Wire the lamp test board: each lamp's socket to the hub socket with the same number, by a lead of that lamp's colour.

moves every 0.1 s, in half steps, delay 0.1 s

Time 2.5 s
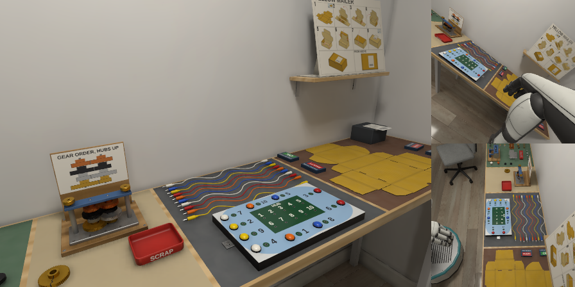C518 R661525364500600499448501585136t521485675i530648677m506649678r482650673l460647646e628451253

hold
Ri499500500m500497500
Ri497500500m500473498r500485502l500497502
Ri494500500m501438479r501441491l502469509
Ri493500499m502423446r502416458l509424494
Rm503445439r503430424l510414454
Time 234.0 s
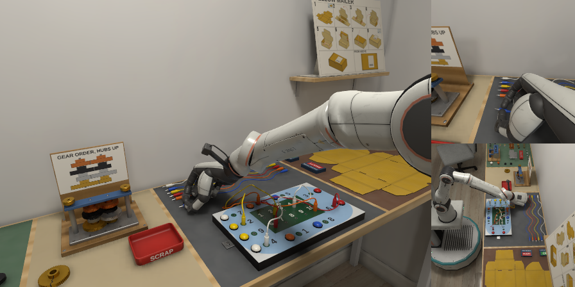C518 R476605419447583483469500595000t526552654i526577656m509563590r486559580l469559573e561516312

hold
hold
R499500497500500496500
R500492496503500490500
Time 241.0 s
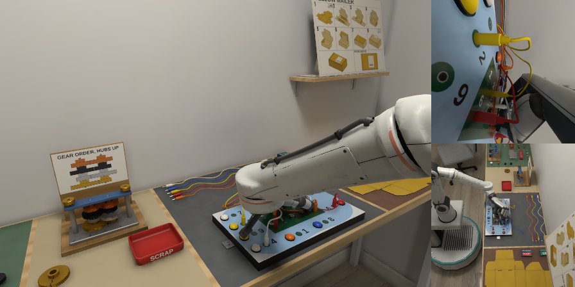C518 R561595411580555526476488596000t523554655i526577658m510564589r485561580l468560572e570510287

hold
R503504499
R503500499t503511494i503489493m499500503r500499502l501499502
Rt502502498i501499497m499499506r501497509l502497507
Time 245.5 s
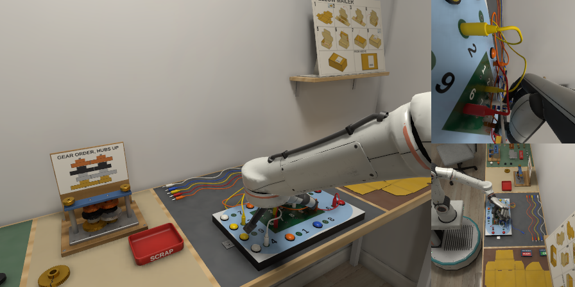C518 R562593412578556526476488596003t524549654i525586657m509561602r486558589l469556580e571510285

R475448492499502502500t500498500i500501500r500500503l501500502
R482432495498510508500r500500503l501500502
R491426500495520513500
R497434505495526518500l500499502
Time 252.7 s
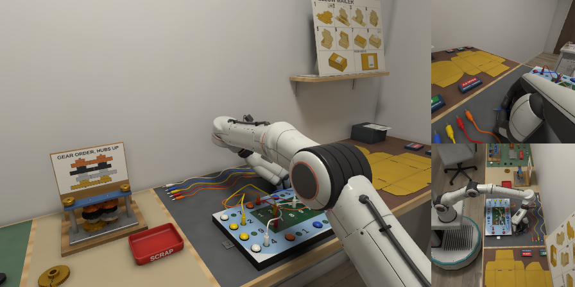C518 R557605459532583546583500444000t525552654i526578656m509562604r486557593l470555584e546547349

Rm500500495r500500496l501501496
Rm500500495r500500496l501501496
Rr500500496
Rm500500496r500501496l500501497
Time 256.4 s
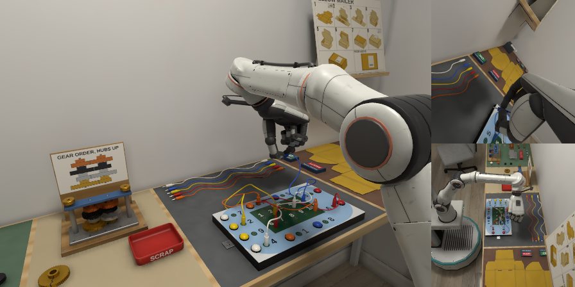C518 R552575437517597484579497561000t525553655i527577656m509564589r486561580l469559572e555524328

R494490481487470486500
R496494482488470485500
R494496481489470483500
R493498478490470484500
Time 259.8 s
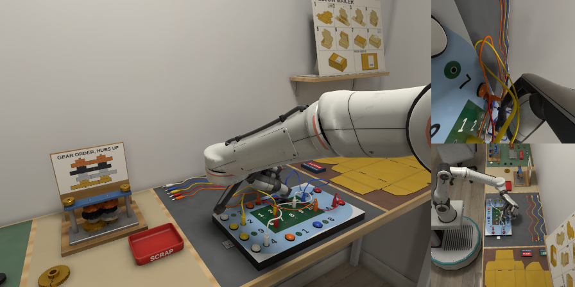C518 R550592423585551514484500599000t526553654i526577657m509563595r486559584l470558576e558514304

R496498498499500506500
R496498498
hold
R498500499499500502500
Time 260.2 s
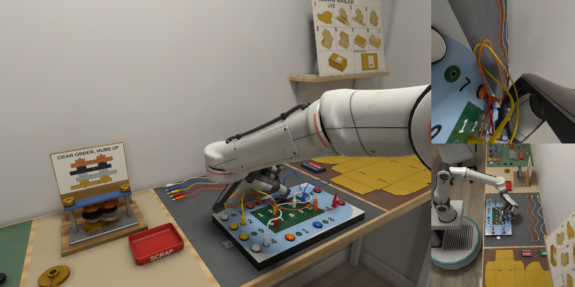C518 R549592423583554514484500599000t525553654i526577657m509563595r486559584l470558576e558513303

hold
R501498498
hold
hold
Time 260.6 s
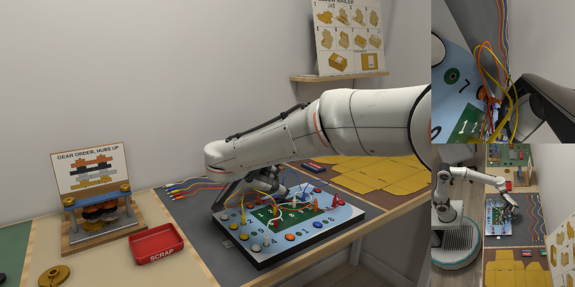C518 R549592423583554514484500599000t525553655i526577657m509563595r486559584l470558576e558513303

R502500496513500505500t499504498i500496498r500500501l500499501
R503500495523500507500t500506497i501494497m500500499r499500500l501500500
R503504495517500507500t501508497i502492496m500500497r499501498l500501498
R504510497t501510496i502491495m500501496r500501497
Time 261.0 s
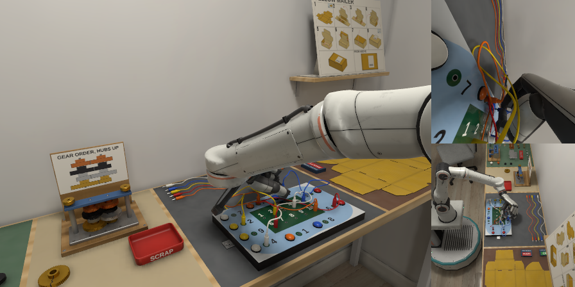C518 R549592423581555519484491598000t524553654i526577657m510563594r486559584l469557576e559513302

R503512499t502511495i502489494r500501497l500501497
R503512499t502513494i502487493m500501498r500501497
Rt503514493i502486492
Rt504516493i503484491m500500499
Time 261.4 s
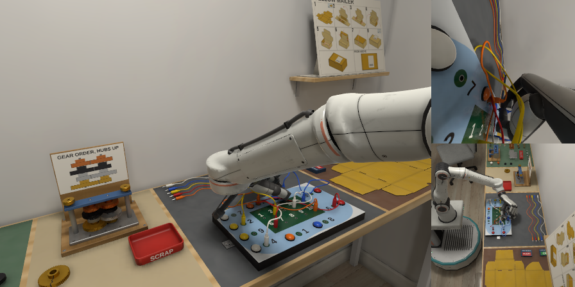C518 R549593423581556520484488598000t523554654i527578657m510564590r486560581l469559573e560513301

Rr500501499
hold
Rt504516492
hold
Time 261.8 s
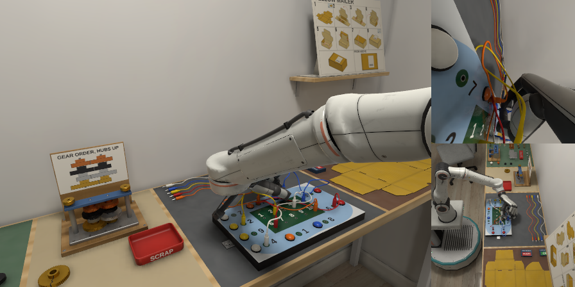C518 R549594423581556520484488598000t522554654i526578658m510564590r486561580l469559573e559513301

hold
Rt505519490i504481488
Ri504480487
R501508498t505520489m500500499
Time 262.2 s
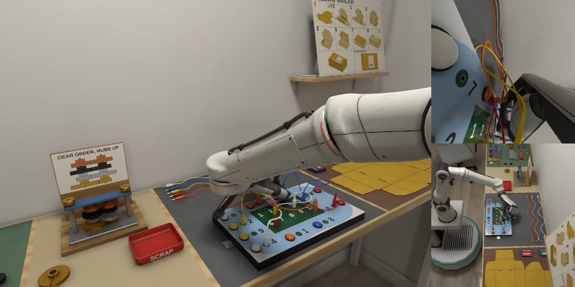C518 R549594423581556520484488598000t522554654i526578658m510564590r486561580l469559573e559513301

R501512498
hold
hold
hold
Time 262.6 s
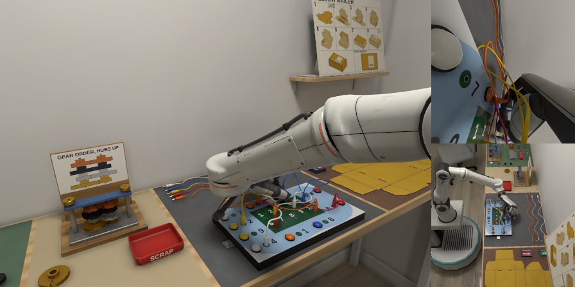C518 R549594423581556520484488598000t522555654i527578658m510564589r486561580l469559573e559513302

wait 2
R501502498t504517491i503482488m500500502r500500501
R501500498t503508495i501491493m499498507r500497504l501498505
R503498499t502498499i499502498m499499508r500499507l501497510
R503494499t502494500i499507499m500499507r500498508l501498507
R504488500t502494501i499508500m500500510
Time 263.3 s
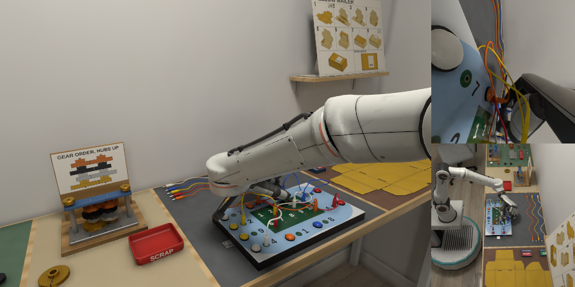C518 R549595422581556520484489598000t523554654i526578656m509562595r486559584l469557577e559513302

R507484499l500500503
R509484500501500503500i500501500m500499505r500500503
R509486500t500500501m500500502
R507492499t500501500r500500503l501500502
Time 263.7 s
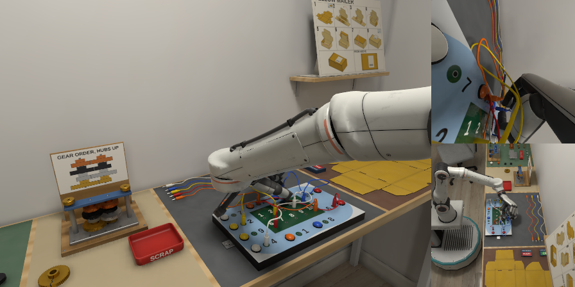C518 R550592423580556520484488598004t525548655i525586657m509562604r486558590l469556583e561512300

Rr500500502l501499501
Rr500499502
Rt500505500i501495500
hold
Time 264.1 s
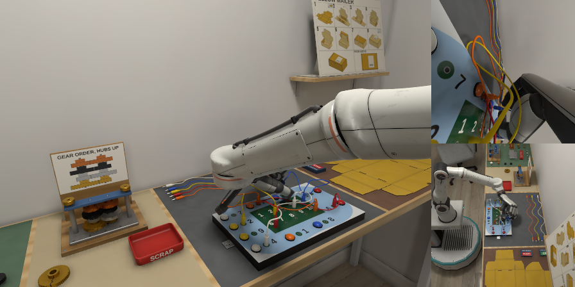C518 R551591423580556520484488598003t525549655i525585656m509562605r486558593l470555585e561512300

Ri500495500
Rt500503500i500495500
Rt500503500i500495500
Rt500499499i500499499
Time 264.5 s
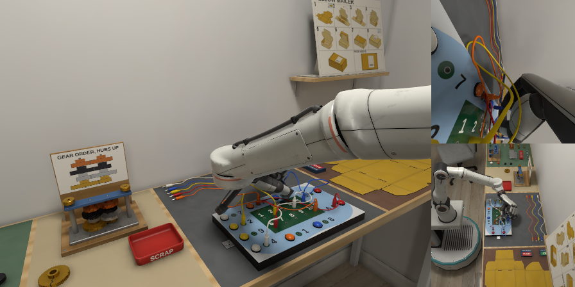C518 R551591423580556520484488598000t524554655i526579657m509562605r486557593l470555585e561512300

Rt501503497i501497497m500500499r500500499l500501499
Rt501507496i501493496m500500495r500500496l501500496
Rt501510495i501491495l501501496
Ri502491496m500500495r500500496l501501496
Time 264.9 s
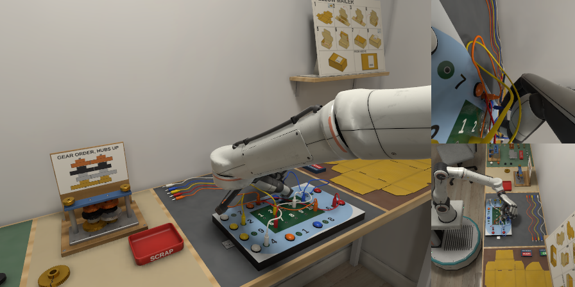C518 R551591423580556520484488598000t524555654i526577656m509562602r486557591l470556582e561512300

R501502498t502510496i502491496m500500496r500500496l501501496
R503504499m500500496r499500496
R503510499t502511495i502490495m500500496r499501496l500501497
R503516499m500500496r500501496l500501497
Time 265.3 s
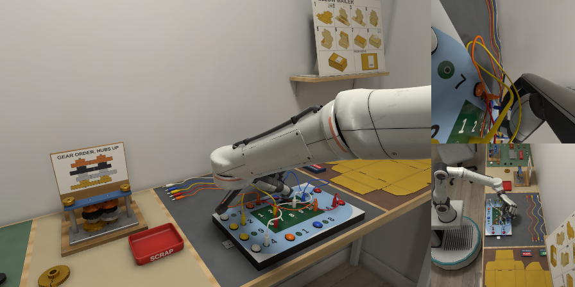C518 R551591423580556520484488598000t524555654i527577656m509562596r486557586l470557578e561512300

R504518497m500500496r500501496l500501497
R506522497m500500496r500501496l500501497
R506522497
Rm500501497r499502498l500501498
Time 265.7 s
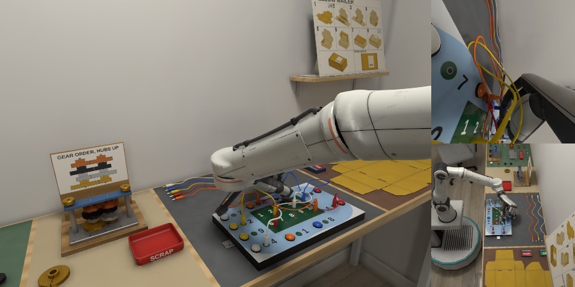C518 R551592423580557521484487598000t523556653i528577655m509562591r486558581l469558574e561512300

hold
hold
Rm500501500r500502499
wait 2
R505508498t503509496i500491496
R506504497t502508497i500492497
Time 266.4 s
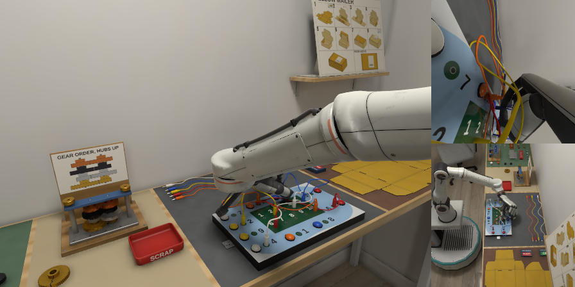C518 R551593423580557520484487598000t523556653i528577655m509564589r486561579l469559572e561512300

R504500497t502504498i500496498m500499503r500499502l501499502
R504498497t502497500i500503500m500496507r500499506l501498504
Rt501492501i499508501m499499513r500495510l501497510
R504498497t501492501i499508501m500500508r500497511l501498506
